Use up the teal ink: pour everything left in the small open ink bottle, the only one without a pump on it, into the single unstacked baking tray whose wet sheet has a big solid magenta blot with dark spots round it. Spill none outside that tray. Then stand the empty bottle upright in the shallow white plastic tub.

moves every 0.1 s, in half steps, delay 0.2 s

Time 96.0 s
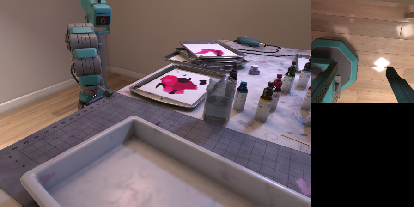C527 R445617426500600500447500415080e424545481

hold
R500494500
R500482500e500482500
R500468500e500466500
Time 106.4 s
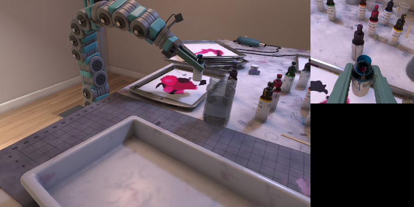C527 R542556424580552472470494405030e437524481

R487508503467486507500
R487508503468486509500
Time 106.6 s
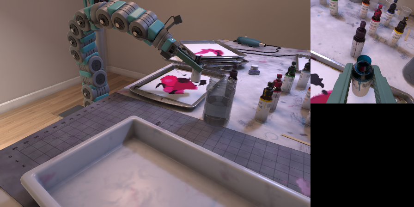C527 R541557425580552470476483404030e436524481

R488508502467486510500
R490506501467486510500
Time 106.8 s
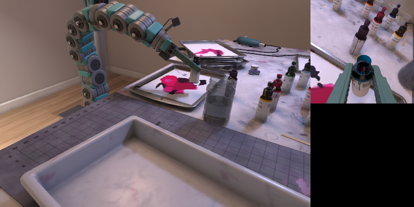C527 R540558425581550468482470406030e433525482

R491508502468488509500
R491508502469488510500
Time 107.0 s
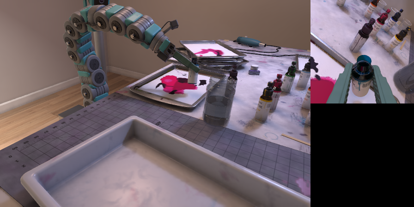C527 R539559425581549466488458410030e431526483

R491506502467488510500
R490504501467488510500
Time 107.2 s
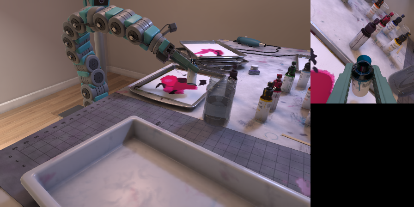C527 R538560425581547464494447416030e430527483

R491504502467488510500
R494506500468488512500
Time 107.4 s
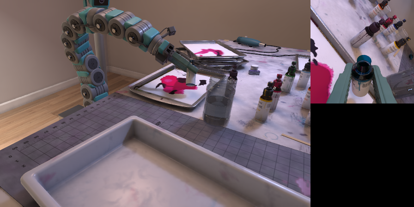C527 R537561426580546462500436423030e429527484

R496506501469488510500
R496506501468488509500
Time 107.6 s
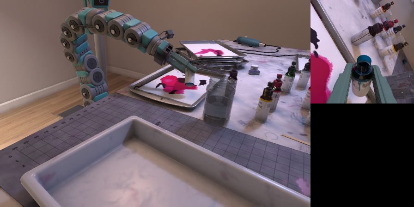C527 R536562426580544461505429430030e427528485

R494504500467488510500
R496502498467490510500
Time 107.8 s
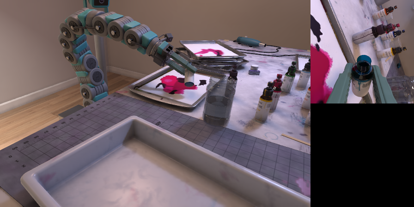C527 R536562426581542459512420442030e426529485

R497504500467490510500
R500504500467490510500
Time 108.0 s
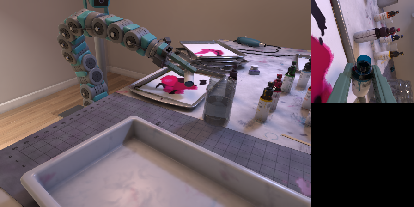C527 R535563426581540457518413454030e425530486

R500500497465490509500
R500498497465490509500
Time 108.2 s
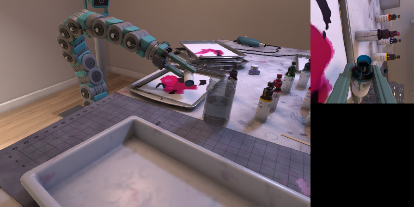C527 R535564426581537455523409466030e425530487

R500498497465490509500
R502500499467490507500
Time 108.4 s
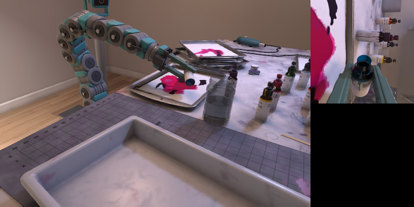C527 R535564426582534454527406479030e425531487

R502500499467490507500
R504494499467490507500
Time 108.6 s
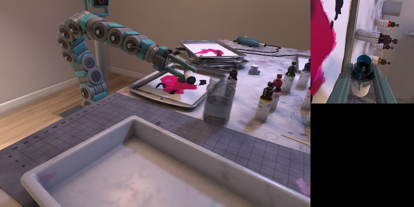C527 R535563426582531453530405490030e425532488

R503494500465490509500
R503494500465490509500
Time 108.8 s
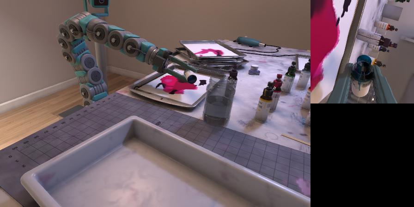C527 R536564426583528452533406503030e425532489

R503494503467490507500
R503494503467490507500
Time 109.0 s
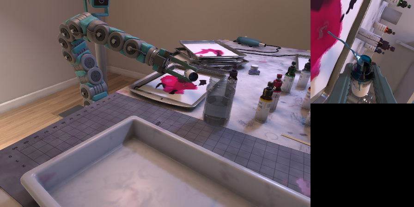C527 R536563426584523452537409520030e425533489

R504492505465490506500
R503492503465492506500
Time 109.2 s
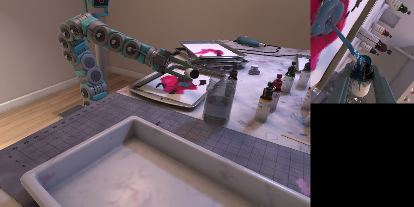C527 R536562426585519452538414533030e426533490

R504488505464490504500e506504508
R502488506466490503500e504506502
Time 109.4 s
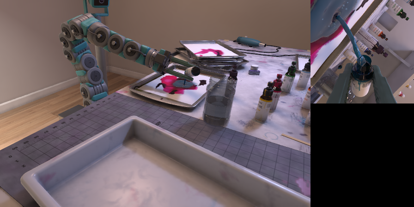C527 R537562427587515453539420546030e427534491

R502490506469492503500
R502492506471492503500
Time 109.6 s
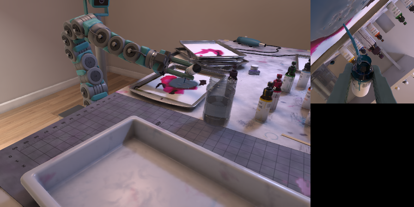C527 R537561427588512453539426555030e428534492

R501494504477494504500
R500496503483496501500
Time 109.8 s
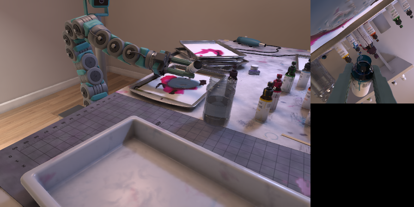C527 R538559428589506456538436567030e429534493

R500496503487496500500
hold
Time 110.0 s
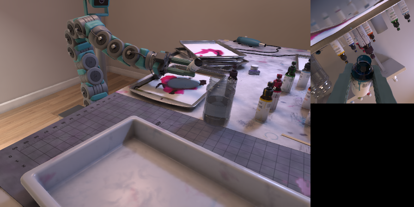C527 R538559429590503457537444574030e430534494

hold
R499498498500500500500
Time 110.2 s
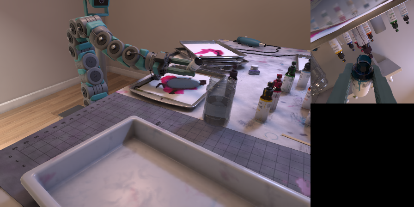C527 R538558429591502458536448577030e431535495

hold
hold
